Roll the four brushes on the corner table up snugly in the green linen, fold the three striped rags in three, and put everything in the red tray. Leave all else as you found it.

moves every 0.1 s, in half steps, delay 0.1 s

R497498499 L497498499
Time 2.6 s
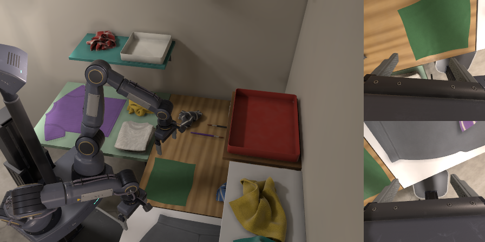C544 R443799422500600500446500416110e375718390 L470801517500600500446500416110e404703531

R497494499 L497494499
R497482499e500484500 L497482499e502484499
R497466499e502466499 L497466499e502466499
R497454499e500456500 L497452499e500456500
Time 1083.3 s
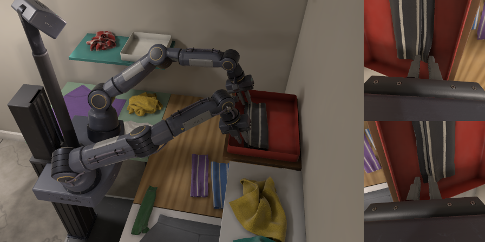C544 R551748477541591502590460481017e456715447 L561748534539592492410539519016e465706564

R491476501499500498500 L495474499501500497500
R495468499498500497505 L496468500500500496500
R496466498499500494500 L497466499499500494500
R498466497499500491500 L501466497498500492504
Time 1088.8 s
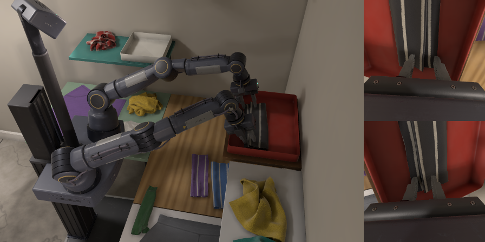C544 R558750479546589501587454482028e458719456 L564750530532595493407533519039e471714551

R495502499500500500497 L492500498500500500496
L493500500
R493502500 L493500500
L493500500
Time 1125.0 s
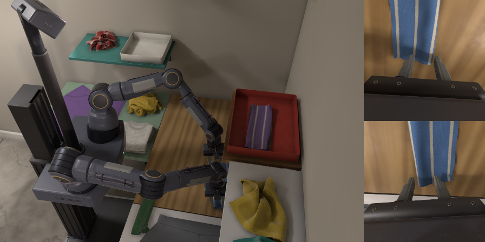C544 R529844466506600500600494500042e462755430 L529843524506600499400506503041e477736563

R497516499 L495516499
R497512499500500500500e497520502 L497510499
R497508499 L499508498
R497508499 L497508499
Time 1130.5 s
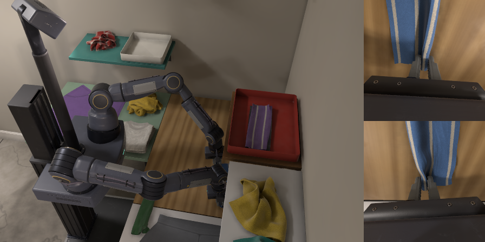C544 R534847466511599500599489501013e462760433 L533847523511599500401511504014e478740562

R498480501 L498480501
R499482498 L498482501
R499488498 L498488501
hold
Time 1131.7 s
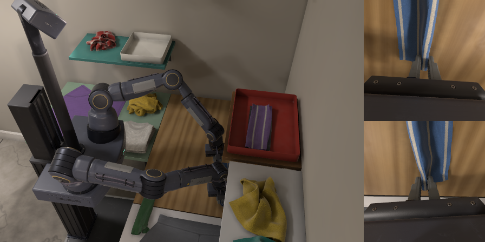C544 R534843466511599500599489501013e462757432 L534842524511599500401511504013e477737562

hold
hold
L499498498
R497500499499500498492 L499498498500500500492
hold
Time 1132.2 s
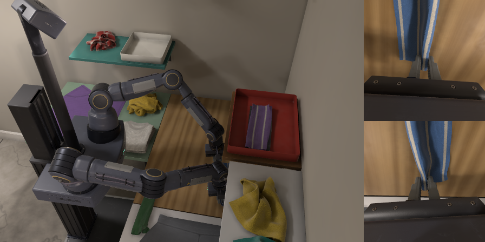C544 R534842467511599500599489501013e462757433 L534842523511599500401511504013e477737562

hold
hold
L497498499500500500495
R497498499500500500497
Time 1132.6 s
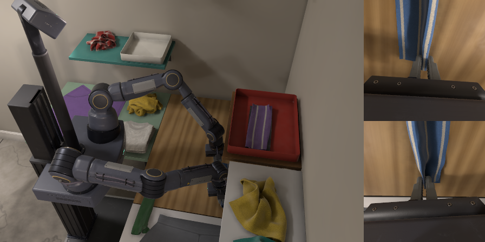C544 R534843467511599500599489501004e462757432 L534842523511599500401511504012e477737562

hold
hold
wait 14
L498502501500500493500
L497508502500500484500
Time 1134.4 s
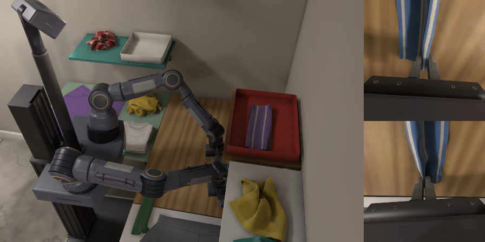C544 R534843467511599500599489501003e462757433 L534842523511599500401511504012e477737562

L496510500500500481500
L495508499499500482500
L496508498499500482500
L496510500500500484500
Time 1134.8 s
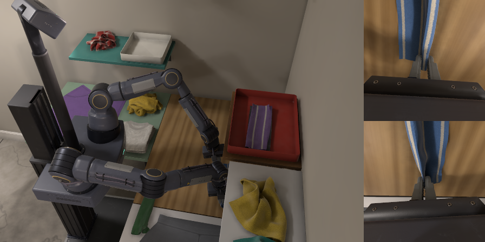C544 R534843467511599500599489501003e462757433 L533845523523597499403523504012e477733561

L497510499500500484500
L497508499500500484506
R497498499502500499500
L496498500500500496510
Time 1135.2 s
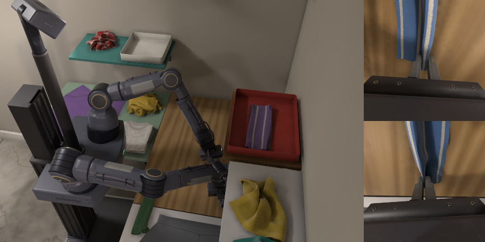C544 R534843467511599500599489501003e462757433 L533847523535594499406535504012e476730556

L497498502499500498507
L497498499500500500500
hold
hold
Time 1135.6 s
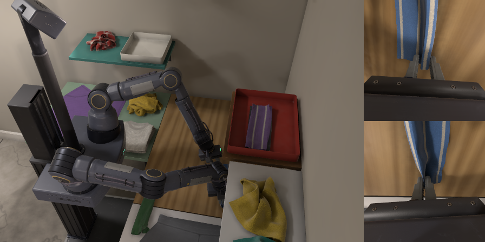C544 R534843467512599500599488501003e462757432 L533847523536593498407536504022e476729555

hold
L498498501501500502500
L498500501502500511500
L498500501502500522500
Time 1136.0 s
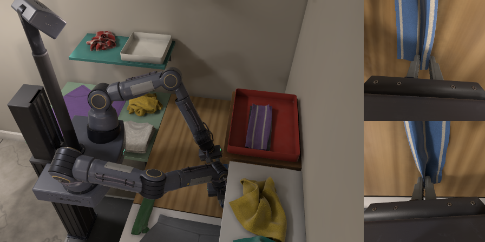C544 R534843467512599500599488501003e462757432 L533847523536593499407536504019e476729555

L498500501500500528500
L497500499500500531500
L497500499502500529500
L497500499502500529500
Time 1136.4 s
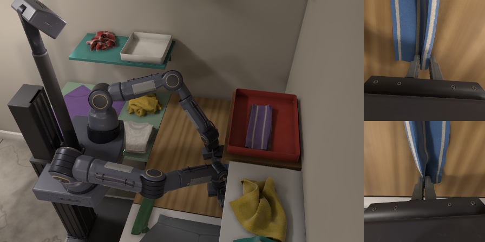C544 R534843467512599500599488501003e462757432 L533847524518598499402518504019e477737561

L499500498500500528500
L499500498500500528500
L497500499502500529500
L497500499502500527500
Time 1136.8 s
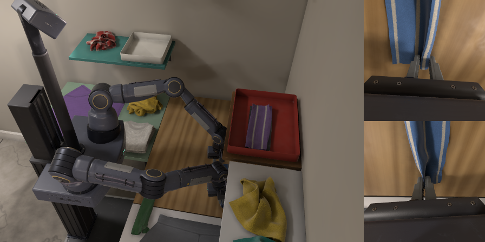C544 R534843467512599500599488501003e462757432 L533848523496600500400496504019e479747558

L497500499501500518500
hold
L496502500
hold
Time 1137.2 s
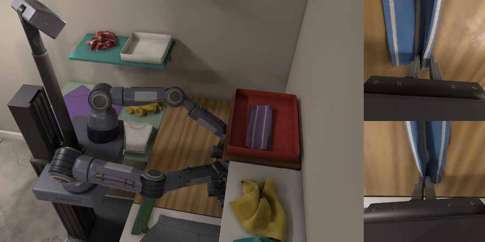C544 R534843467512599500599488501003e462757432 L533847523482598500402482504019e479754552

L497502499500500500496
L497502499501500502500
L500500500501500506492
L502500499501500509500
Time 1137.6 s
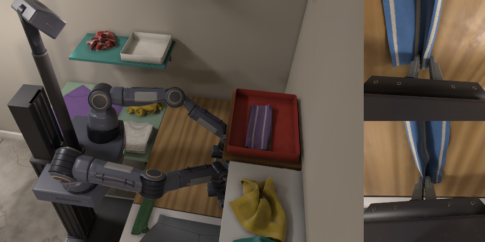C544 R534843467512599500599488501003e462757432 L533847523481598500402481504017e479755552

L502500499501500509494
L502500499
L502500499
L501500502
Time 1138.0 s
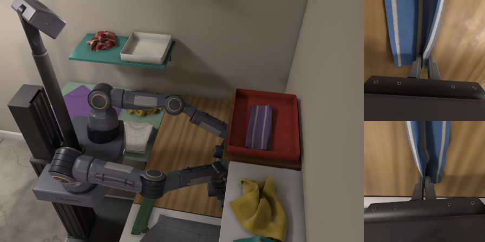C544 R534843467512599500599488501003e462757432 L534847523476597500403476504012e479761546

L498498501502500499495
hold
hold
L498500501500500500500
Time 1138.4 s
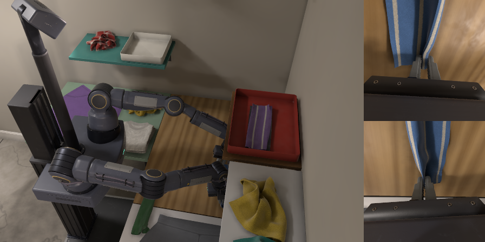C544 R534843467512599500599488501003e462757432 L535847523476597501403476504012e478762545

hold
hold
L496498500501500497500
L496494500500500488500
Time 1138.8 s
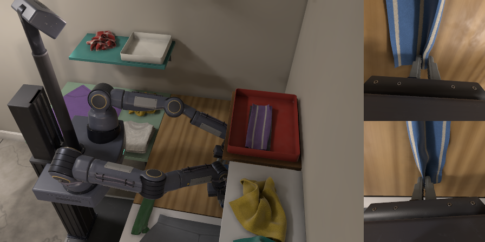C544 R534843467512599500599488501003e462757432 L535847523476597501403476504012e478763544

L496490500499500479500
L497488502498500478500
L496486500497500476500
L496486500499500475500e498454539
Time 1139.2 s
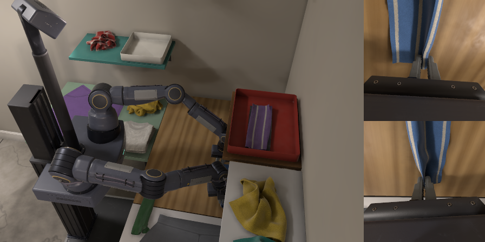C544 R534843467512599500599488501003e462757432 L535846523489599501401489504012e479751554

L496486500499500475500
L497488499498500478500
L497486499498500478500
L496492500499500487500
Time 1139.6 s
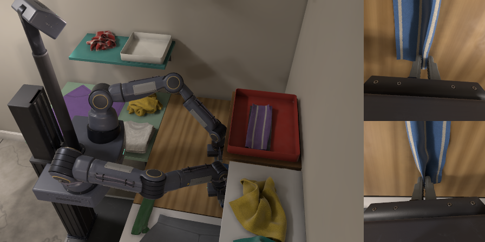C544 R534843467512599500599488501003e462757432 L534843523507600500400507504012e478741561

hold
hold
hold
L497504499501500502500
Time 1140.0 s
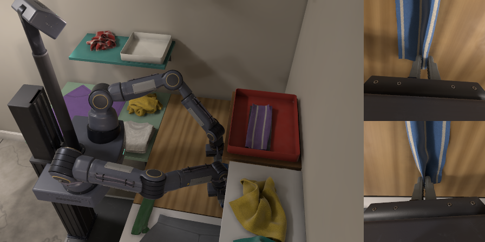C544 R534843467512599500599488501003e462757432 L534843523511599499401511504012e477737562

L497512499501500506500
L497516499501500509500
L497514499501500509500
L497514499501500509500
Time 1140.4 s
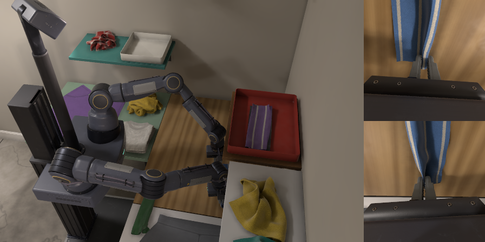C544 R534843467512599500599488501003e462757432 L534846523506600500400506504012e478741561

L497512499500500507506
L497508499
L496502500501500502510
L496500500500500500506
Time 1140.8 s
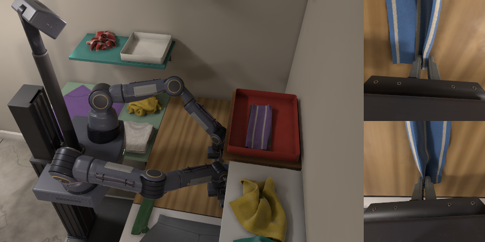C544 R534843467512599500599488501003e462757432 L534848523502600500400502504012e478745560

L496500500500500500500
L496502500501500502500
L497502499500500504500
hold
